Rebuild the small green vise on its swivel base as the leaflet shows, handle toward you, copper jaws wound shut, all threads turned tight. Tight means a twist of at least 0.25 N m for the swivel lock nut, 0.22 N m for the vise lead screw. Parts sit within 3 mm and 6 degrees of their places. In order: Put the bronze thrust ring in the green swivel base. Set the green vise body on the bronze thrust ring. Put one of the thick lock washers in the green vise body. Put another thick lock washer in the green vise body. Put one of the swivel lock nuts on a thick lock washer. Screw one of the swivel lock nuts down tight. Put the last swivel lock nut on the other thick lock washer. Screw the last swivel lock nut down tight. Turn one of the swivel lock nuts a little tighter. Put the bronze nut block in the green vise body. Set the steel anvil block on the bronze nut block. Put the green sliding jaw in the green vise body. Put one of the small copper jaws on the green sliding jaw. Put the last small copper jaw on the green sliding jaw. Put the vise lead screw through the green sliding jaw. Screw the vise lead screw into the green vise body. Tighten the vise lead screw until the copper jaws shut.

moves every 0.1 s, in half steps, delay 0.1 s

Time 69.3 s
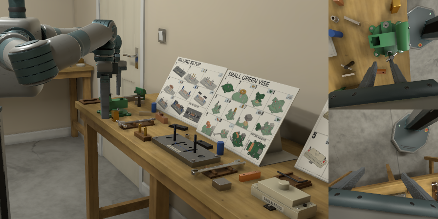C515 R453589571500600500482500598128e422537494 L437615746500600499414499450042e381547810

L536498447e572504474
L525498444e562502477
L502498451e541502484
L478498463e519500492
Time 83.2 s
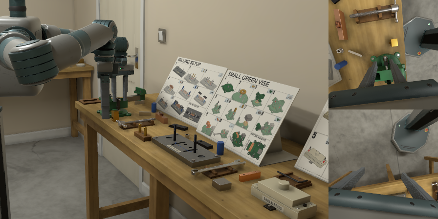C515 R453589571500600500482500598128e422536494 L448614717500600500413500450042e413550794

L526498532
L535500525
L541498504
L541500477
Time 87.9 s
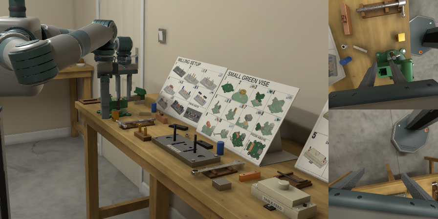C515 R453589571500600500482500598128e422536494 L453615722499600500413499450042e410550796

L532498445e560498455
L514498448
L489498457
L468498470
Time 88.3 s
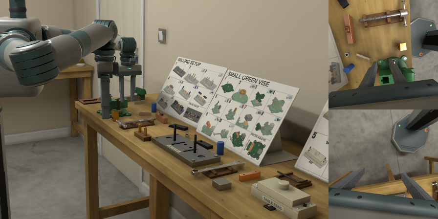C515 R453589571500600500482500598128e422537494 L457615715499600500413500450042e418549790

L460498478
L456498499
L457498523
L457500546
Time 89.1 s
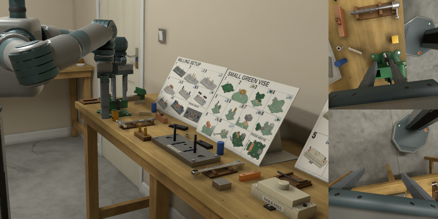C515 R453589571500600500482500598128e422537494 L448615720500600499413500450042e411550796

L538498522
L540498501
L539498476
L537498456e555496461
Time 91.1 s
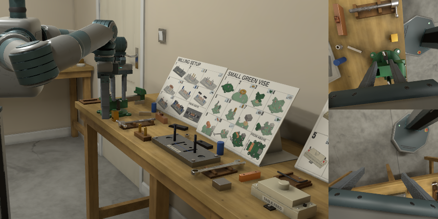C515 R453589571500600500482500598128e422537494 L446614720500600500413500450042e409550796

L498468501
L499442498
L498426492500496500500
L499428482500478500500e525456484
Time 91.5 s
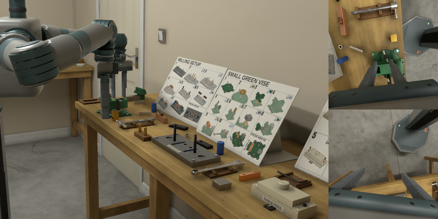C515 R453589571500600500482500598128e422537494 L447609720500600500414500450042e410547796

L500446471500458500500
L499488469500454500500
L500526471500460500487
L499548482500474500500
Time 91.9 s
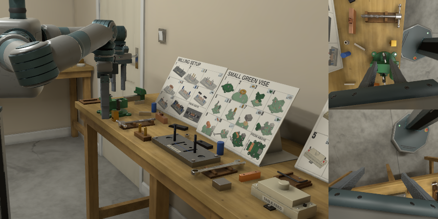C515 R453589571500600500482500598128e422537494 L447602715500600500425500434041e414542794

L497548490
L497532497
hold
hold
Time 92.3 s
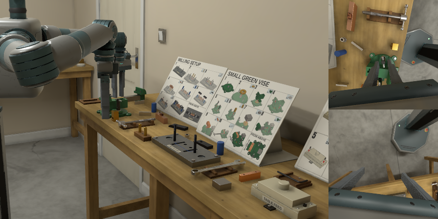C515 R453589571500600500482500598128e422537494 L447609714500600500431500428029e416546792

hold
hold
L498510501
L498522501
L498530501
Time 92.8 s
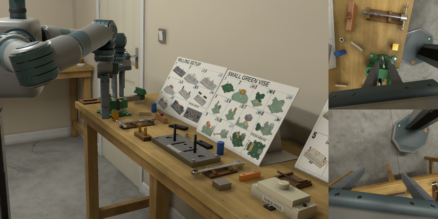C515 R453589571500600500482500598128e422537494 L447610714500600500431500428029e415547793

L498532501
L498522501
hold
hold
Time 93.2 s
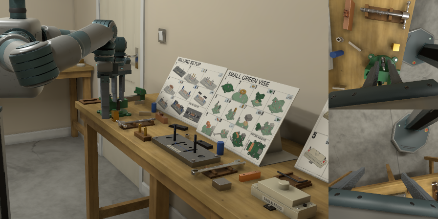C515 R453589571500600500482500598128e422537494 L447615714500600500431500428029e415550792

L498500501500500500471
hold
hold
hold
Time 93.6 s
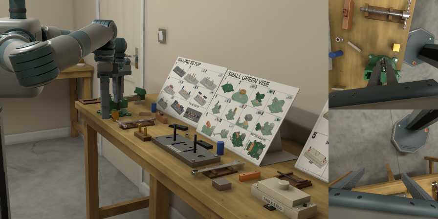C515 R453589571500600500482500598128e422537494 L447615714500600500431500428015e415550792

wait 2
L498498501500544500500
L498498501500588500500e502488499
L498498501500622500500
L498498501500636500500
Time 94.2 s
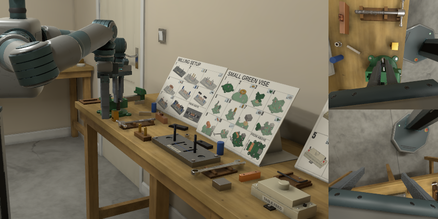C515 R453589571500600500482500598128e422537494 L447615714500600500419500442015e415550792

L498498501500640500500
L498498501500642500500
L498498501500644500500e502488499
L498498501500644500500
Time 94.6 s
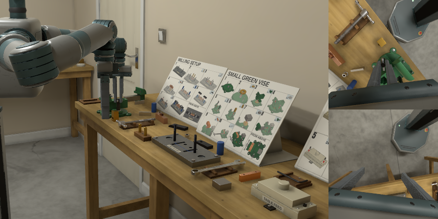C515 R453589571500600500482500598128e422537494 L447615714500600500401500512015e415549793

L498498501500644500500
L498498501500644500500
L498498501499644498500
L498498501499638498500e500492500
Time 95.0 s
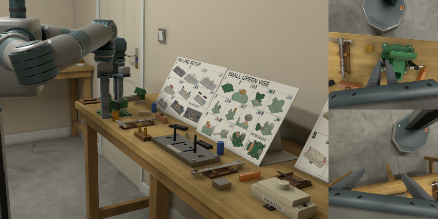C515 R453589571500600500482500598128e422537494 L447615714500600500438500579015e415547793

L498498501499602498500
L498498501499560498500
hold
hold
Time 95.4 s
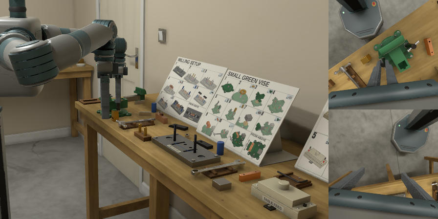C515 R453589571500600500482500598128e422537494 L447615714500600500493500600015e415546793

hold
hold
L498498501500504500514
hold
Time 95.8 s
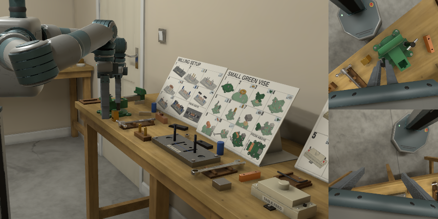C515 R453589571500600500482500598128e422537494 L447615714500600500496500600015e415546793

hold
hold
L498496501
L498482501
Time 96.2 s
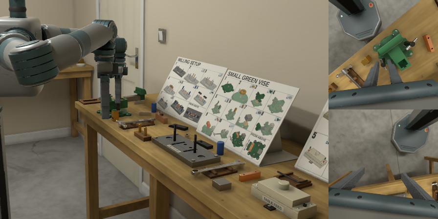C515 R453589571500600500482500598128e422537494 L447615713500600500498500600029e416546792

L497462503
L492438509
L488424516499496498500
L485432521500474500500
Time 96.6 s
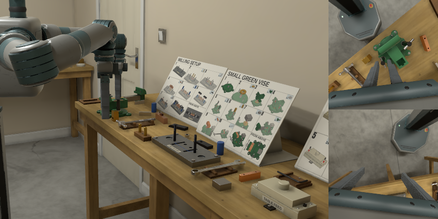C515 R453589571500600500482500598128e422537494 L446609714500600500498500600029e415544793

L485450521500450500500
L486470523500428500500e477476515
L486480523500416500500
L484486524500412500500
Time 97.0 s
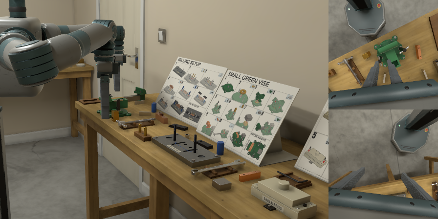C515 R453589571500600500482500598128e422537494 L445601717500600500471500596029e412539795

L483490526500410500500
L481494527500410500500
L479496529500408500500
L480498531498408501500e464498519
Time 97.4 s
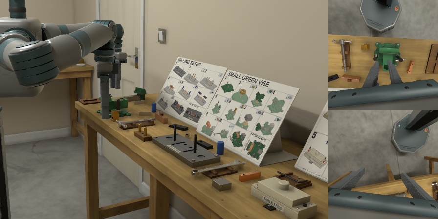C515 R453589571500600500482500598128e422537494 L442600721501600500429500571029e407537798

L480498531498408501500e461496522
L479498533500410500500e462494520
L478498532500410500500e462498520
L478498532500410500500e460498520
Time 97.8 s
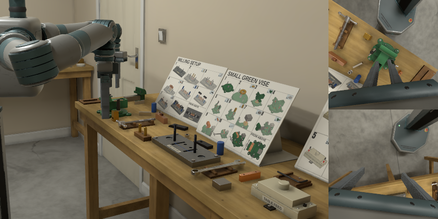C515 R453589571500600500482500598128e422537494 L439600727500600500404500527029e401536802

L480500531500408500500e463502517
L482502530500408500500e463500517
L481504529500408500500
L483506526500410500500
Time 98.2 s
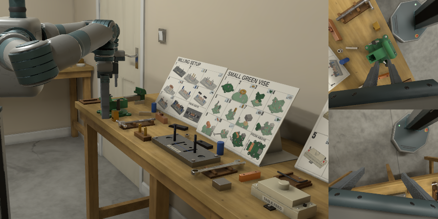C515 R453589571500600500482500598128e422537494 L436600731500600500403500477029e395536805

L484510524500412500500
L484522524500426500500
L484534524500442500500
L485544519500464500500
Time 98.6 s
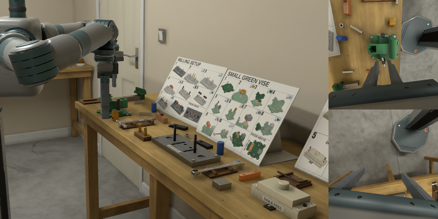C515 R453589571500600500482500598128e422537494 L434602735500600500423500436029e390537807

L489546514
L493534506
hold
hold
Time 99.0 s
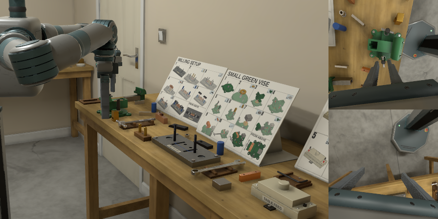C515 R453589571500600500482500598128e422537494 L433609737500600500431500428029e386541808

hold
hold
L498510501
L498522501
L498530499e504506499
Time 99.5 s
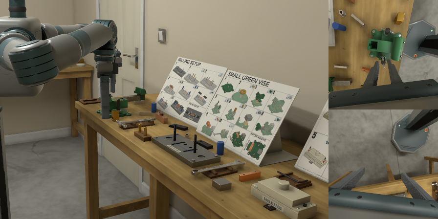C515 R453589571500600500482500598128e422537494 L433610737500600500431500428029e386541808

L499532498e504510499
L499522498e504508499
L498512501e502504499
hold
